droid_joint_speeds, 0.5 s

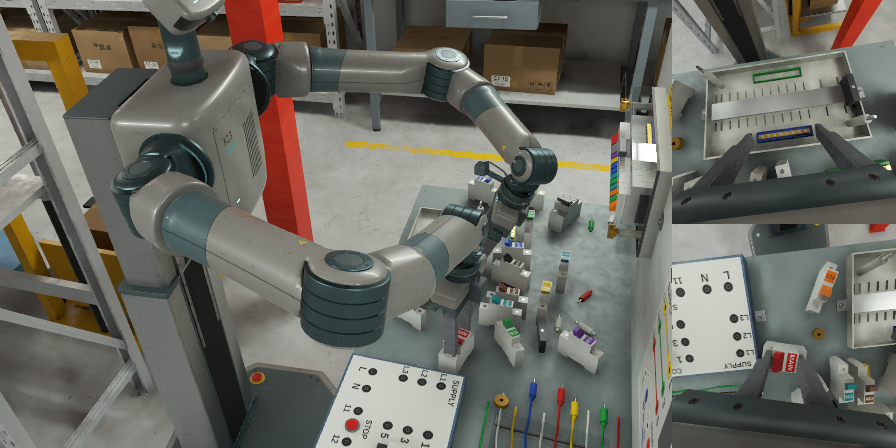R joints 97 34 -113 109 -91 70 -85, 560 -153 62, -1 0 -100, 34 94 0, 44. L joints 81 25 -96 81 -79 94 -129, 573 138 29, -40 3 -91, 9 100 0, 113. Torso joints 770. Base. Camera 624 -988 977, -25 76 -61, 97 24 -9

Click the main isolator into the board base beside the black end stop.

[0.07, 0.01, 0.04, 0.03, 0.08, 0.06, -0.01, 0.76, 0.06, 0.01, 0.02, 0.04, 0.04, 0.05, 0.04, 0.11, 0.000, 0.000, 0.000, 0.000]
